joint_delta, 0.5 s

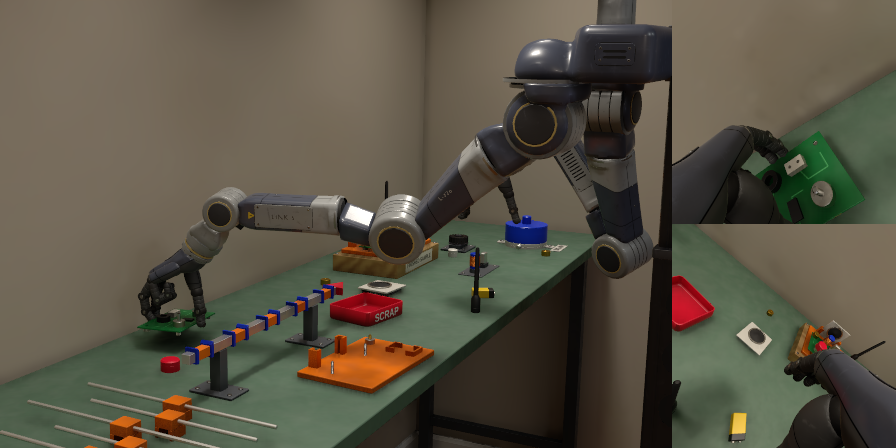R joints 96 17 -70 142 31 -108 -2, 329 -275 179, 0 0 -100, 100 0 0, 96, tips 15 -12 123, 21 106 124, 4 106 125, -13 107 122, -28 104 102. L joints 0 55 24 38 -14 -54 -8, 720 284 46, 0 0 -100, -99 -14 1, 80, tips 15 3 125, 24 -93 126, 6 -93 125, -10 -43 56, -22 -42 51. Torso joints 621. Base. Camera -304 1586 533, 46 -87 -19, -88 -47 1

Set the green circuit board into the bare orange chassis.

R500500500501500500500500 L459451501765522291469485t501471501i499515501m500516499r500500500l500500500 B500500500
